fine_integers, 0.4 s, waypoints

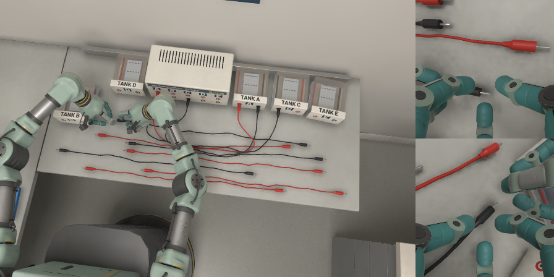R 627 45 47, -3 70 -72, 85 39 34, 25, tips 0 -20 146, 18 10 147, -18 10 146. L 610 116 55, -16 -30 -94, -55 82 -17, 25, tips 0 21 147, 17 -10 147, -18 -10 147. Base. Camera 283 -320 1242, 25 3 -97, 13 -99 0
62729,4478,4658,-12523,-22715,-8964,2504,0,-2039,14639,1780,1012,14656,-1792,1036,14635,61050,11599,5458,8062,-27579,3645,2535,0,2105,14701,1735,-1027,14654,-1800,-1048,14700,0,0,0

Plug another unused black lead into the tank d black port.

62876,5283,3894,-12572,-22736,-8998,2528,0,-2024,14634,1791,1016,14652,-1850,1044,14639,61056,11372,4430,7947,-27645,3638,2574,0,2171,14667,1734,-991,14631,-1797,-1079,14703,12,3,4
